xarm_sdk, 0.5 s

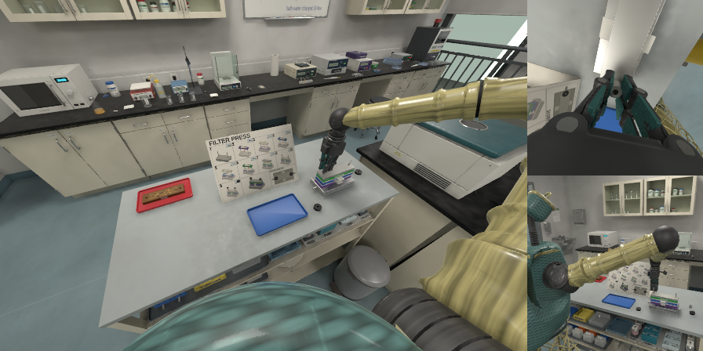R 656 -447 151, -1 0 -100, -98 -19 1, 15. Base. Head -14 44. Camera 130 -21 687, 70 -17 -70, -24 -97 0
arm.set_servo_cartesian([655.7, -447.3, 150.7, 179.7, 0.2, -79.1])
arm.set_gripper_position(112)
base.move(0.0, 0.0, 0.0)
head.move(-13.8, 44.0)

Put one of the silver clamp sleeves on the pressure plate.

arm.set_servo_cartesian([656.4, -447.3, 137.8, 179.7, 0.1, -79.1])
arm.set_gripper_position(0)
